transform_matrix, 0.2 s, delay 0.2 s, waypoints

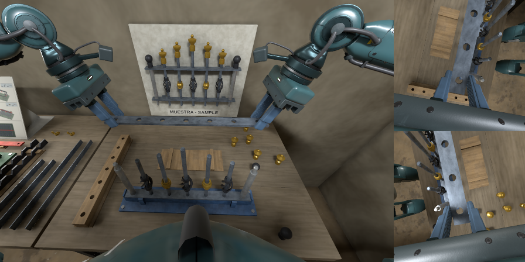R 416 -158 317, 2 33 -94, 100 -3 1, 30. L 427 213 315, 0 -35 -94, -100 3 -1, 30. Base. Head 0 43. Camera 112 0 564, 73 0 -69, 0 -100 0
right matrix: 0.025 1.000 0.016 0.416 0.942 -0.029 0.334 -0.158 0.335 0.006 -0.942 0.317; gripper: 0.030
left matrix: -0.027 -1.000 -0.002 0.427 -0.938 0.026 -0.346 0.213 0.346 -0.008 -0.938 0.315; gripper: 0.030
base: 0.000 0.000 0.000
head: -0.002 0.755

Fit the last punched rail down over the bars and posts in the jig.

right matrix: 0.021 1.000 0.012 0.406 0.940 -0.024 0.341 -0.158 0.341 0.005 -0.940 0.319; gripper: 0.000
left matrix: -0.032 -0.999 -0.006 0.417 -0.937 0.032 -0.348 0.214 0.348 -0.006 -0.937 0.317; gripper: 0.001
